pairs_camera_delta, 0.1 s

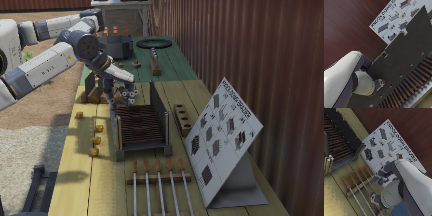R -125 -15 1155, 1 92 39, 85 -22 49, 24, tips 15 27 124, 24 66 125, 6 66 125, -10 40 66, -21 39 60. L -197 -95 1486, 30 84 46, -95 24 18, 0, tips 16 -40 123, 21 -53 126, 5 -50 125, -12 -47 121, -27 -49 109. Base. Camera 732, -2 -92 -39

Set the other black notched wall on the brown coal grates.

R: position x=-1 y=+0 z=+0 thumb thumb_x=+0 thumb_y=+0 thumb_z=+0 index index_x=+0 index_y=+1 index_z=+0 middle middle_x=+0 middle_y=+0 middle_z=+0 ring ring_x=+0 ring_y=+0 ring_z=+0 little little_x=+0 little_y=+0 little_z=+0 | L: position x=+0 y=-2 z=-1 rotation rx=-0.2 ry=-0.2 rz=+0.5 thumb thumb_x=-2 thumb_y=-34 thumb_z=-19 index index_x=-2 index_y=+25 index_z=-13 middle middle_x=+0 middle_y=+11 middle_z=-7 ring ring_x=+0 ring_y=+2 ring_z=-1 little little_x=+0 little_y=+0 little_z=+0 | base forward=+0 left=+0 turn_left=+0.0
